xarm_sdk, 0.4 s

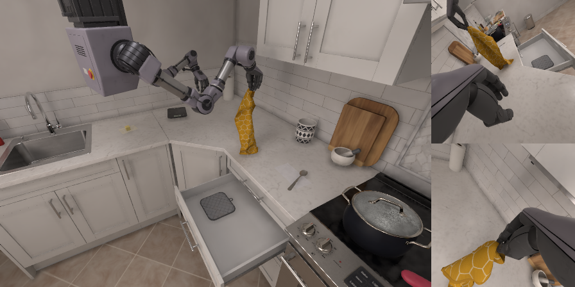R 621 -353 690, 0 0 -100, 99 15 0, 0, tips 14 43 124, 21 54 126, 5 48 126, -11 47 122, -28 49 109. L 613 94 585, 0 0 -100, 3 100 0, 27, tips 15 -26 125, 22 -67 125, 5 -68 125, -13 -68 122, -33 -69 109. Base. Camera -322 -1050 1052, 58 62 -53, 72 -69 -3
right.set_servo_cartesian([621.4, -352.8, 689.7, -180.0, 0.1, 98.6])
right.set_gripper_position(0)
right.move_thumb(14.1, 43.4, 124.2)
right.move_index(21.0, 54.5, 126.3)
right.move_middle(5.0, 48.0, 125.9)
right.move_ring(-10.7, 46.6, 121.5)
right.move_little(-28.4, 48.6, 109.5)
left.set_servo_cartesian([613.2, 94.4, 585.0, 179.9, 0.1, 178.5])
left.set_gripper_position(236)
left.move_thumb(15.0, -25.8, 124.5)
left.move_index(22.3, -67.2, 125.1)
left.move_middle(5.0, -67.8, 125.0)
left.move_ring(-12.6, -67.9, 121.7)
left.move_little(-32.6, -68.6, 109.3)
base.move(0.0, 0.0, 0.0)

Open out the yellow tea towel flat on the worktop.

right.set_servo_cartesian([621.4, -352.9, 689.9, -180.0, 0.0, 98.6])
right.move_thumb(17.3, 63.8, 115.3)
right.move_index(20.1, 40.1, 120.5)
right.move_middle(5.0, 40.9, 122.1)
right.move_ring(-11.2, 47.3, 121.5)
right.move_little(-28.4, 48.9, 109.4)
left.set_gripper_position(239)
left.move_thumb(15.1, -25.6, 124.6)
left.move_index(22.4, -67.1, 125.2)
left.move_middle(5.0, -67.7, 125.0)
left.move_ring(-12.7, -67.9, 121.8)
left.move_little(-33.1, -69.1, 109.3)
base.move(0.1, 0.1, 0.0)
